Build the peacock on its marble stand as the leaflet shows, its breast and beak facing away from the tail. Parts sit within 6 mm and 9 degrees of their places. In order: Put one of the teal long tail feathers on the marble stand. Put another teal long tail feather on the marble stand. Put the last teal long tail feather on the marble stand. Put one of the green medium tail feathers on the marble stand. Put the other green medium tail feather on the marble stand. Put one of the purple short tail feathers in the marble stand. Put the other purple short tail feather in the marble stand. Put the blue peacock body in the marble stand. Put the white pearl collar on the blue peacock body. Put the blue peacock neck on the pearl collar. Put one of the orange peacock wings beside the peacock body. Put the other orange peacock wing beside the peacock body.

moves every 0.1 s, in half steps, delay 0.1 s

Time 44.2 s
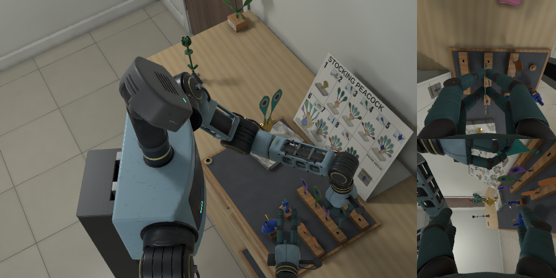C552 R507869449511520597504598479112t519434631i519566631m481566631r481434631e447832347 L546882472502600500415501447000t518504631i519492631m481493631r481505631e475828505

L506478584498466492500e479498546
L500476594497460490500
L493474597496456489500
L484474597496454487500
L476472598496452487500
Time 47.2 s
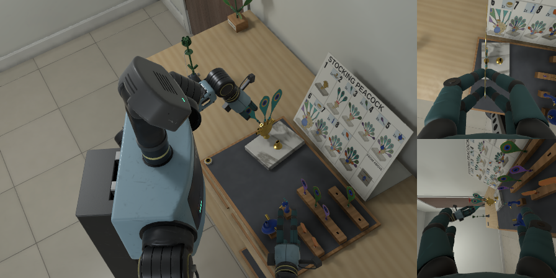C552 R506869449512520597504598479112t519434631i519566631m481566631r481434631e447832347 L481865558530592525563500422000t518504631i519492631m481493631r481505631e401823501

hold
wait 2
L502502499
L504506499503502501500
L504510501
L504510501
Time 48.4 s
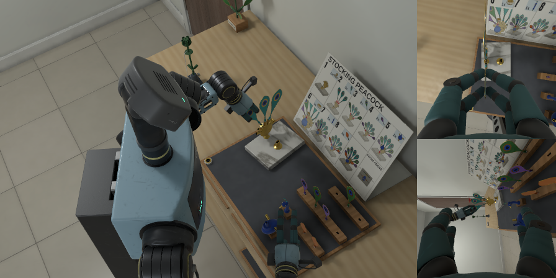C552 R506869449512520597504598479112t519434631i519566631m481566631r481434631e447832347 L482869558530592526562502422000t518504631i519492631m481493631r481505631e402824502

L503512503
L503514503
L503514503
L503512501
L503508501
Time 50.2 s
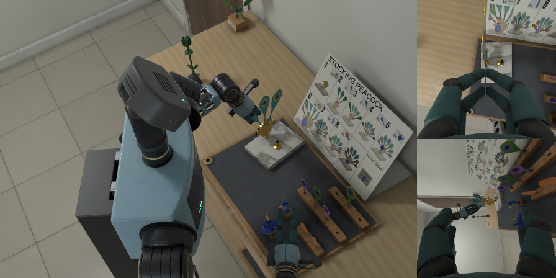C552 R506869449512520597504598479112t519434631i519566631m481566631r481434631e447832347 L483872559530592526562502422000t518506631i519491631m481491631r481506631e404825502

Lt500516500i500485500m500486500r500515500
Lt500514500i500488500m500488500r500513500
Lt500509500i500494500m500493500
Lr500504500
Lr500501500
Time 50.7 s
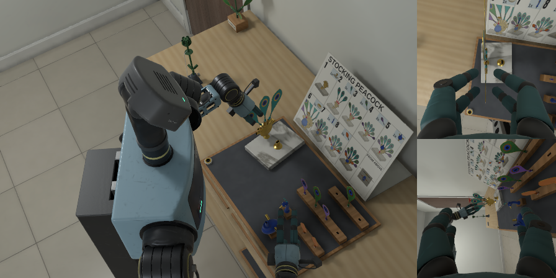C552 R506869449512520597504598479112t519434631i519566631m481566631r481434631e447832347 L484872559530592526562502422025t518520631i519479631m481480631r481520631e404825502

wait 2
L497496499
L495484497e494494506
L494468495e490492507
L498452501499506498500
L508442506498512494500
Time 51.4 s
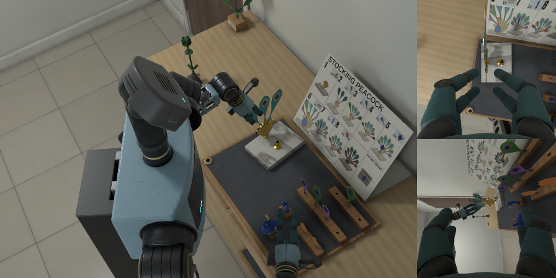C552 R506869449511520597504598479112t519434631i519566631m481566631r481434631e447832347 L483869559530592526562502422024t518520631i519480631m481480631r481520631e403824503

L521442512495522491500
L531444513493530490500
L542450506490536488500
L549454497488540487500
L555456481484542488500
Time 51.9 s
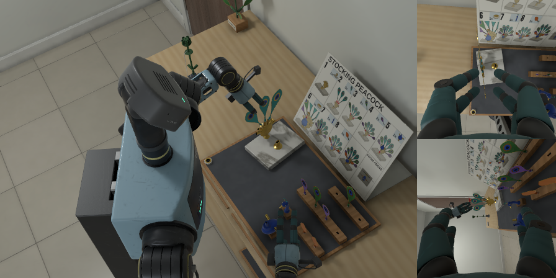C552 R506869449512520597504598479112t519434631i519566631m481566631r481434631e447832347 L489858560539591515547495412024t518520631i519480631m481480631r481520631e405823513

L558458465482544491500
L560462450483544493500
L560466437485544492500
L559474427487544492500e531498538
L557480421490546488500
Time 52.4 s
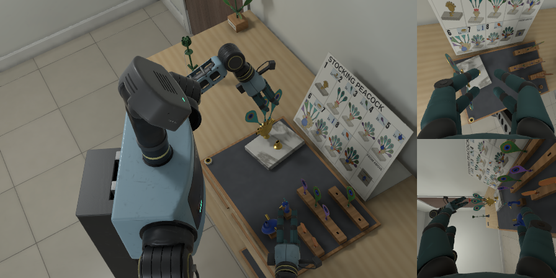C552 R507869449512520597504598479112t519434631i519566631m481566631r481434631e447832347 L501850551546589491517482403024t518520631i519480631m481480631r481520631e412823523

L551488417493546485500
L547496416495544483500
L543504415495542478500
L539512418497542476500
L534520422498540473500
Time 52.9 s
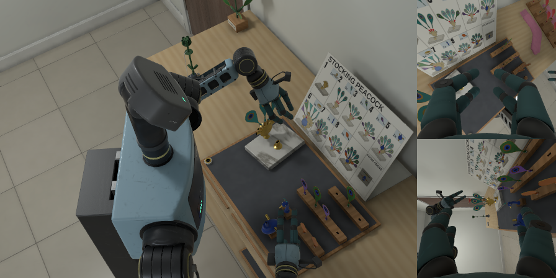C552 R507869449512520597504598479112t519434631i519566631m481566631r481434631e447832347 L512849534549583472484478404024t518520631i519480631m481480631r481520631e416824524

L532526427498540473500
L528530430497540471500
L525536433497538471500
L523542438495538470500
L521548441495538470500
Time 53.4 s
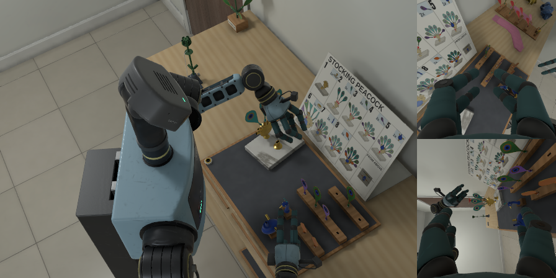C552 R507869449512520597504598479112t519434631i519566631m481566631r481434631e447832347 L519855519554572456453482414024t518520631i519480631m481480631r481520631e417827521

L521554445495538470500
L519560448495538472500
L518570450495538472500
L517582453496538474500
L518598457495536477500
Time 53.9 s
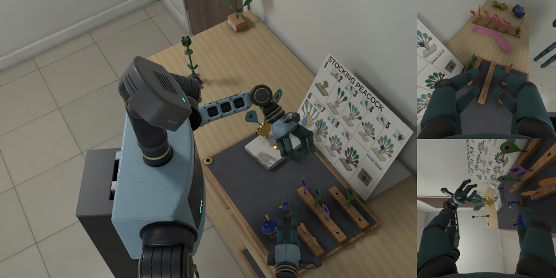C552 R507869449512520597504598479112t519434631i519566631m481566631r481434631e447832347 L523867507552559438428491431024t518520631i519480631m481480631r481520631e422830518

L517610459495534478500
L513614469497528484500
L511608476498522488500
L507592483500514494500
L506576486
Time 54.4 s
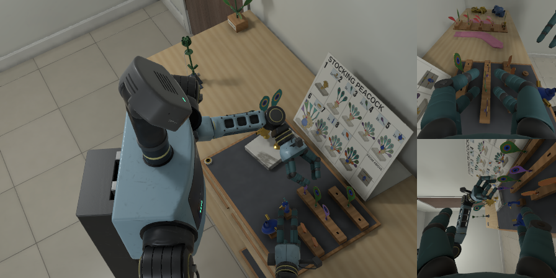C552 R507869449512520597504598479112t519434631i519566631m481566631r481434631e447832347 L526889500545550426414499448024t518520631i519480631m481480631r481520631e437834516

L506558486
L507542483
L504526486
hold
L499504496
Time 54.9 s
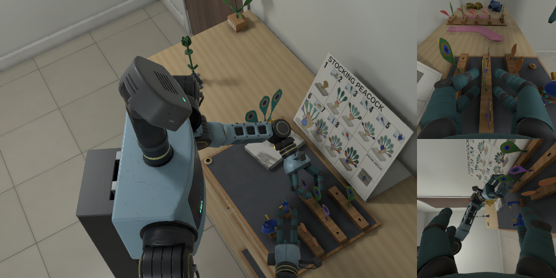C552 R507869449512520597504598479112t519434631i519566631m481566631r481434631e447832347 L528900497543550425413500450024t518520631i519480631m481480631r481520631e442835514

hold
hold
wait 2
L498496501t500495500i500504500m500505500r500495500
hold
L498496501502500499500t500495500i500504500m500505500r500495500
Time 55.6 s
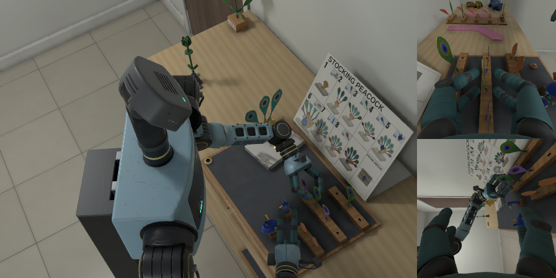C552 R507869449511520597504598479112t519434631i519566631m481566631r481434631e447832347 L528900497543550425414500450018t518517631i519482631m481483631r481517631e442835514

L497498499t500495500i500504500m500505500r500495500
Lt500495500i500504500m500505500r500495500
Lt500495500i500504500m500505500r500495500
Lt500495500i500504500m500505500r500495500
Lt500495500i500504500m500505500r500495500
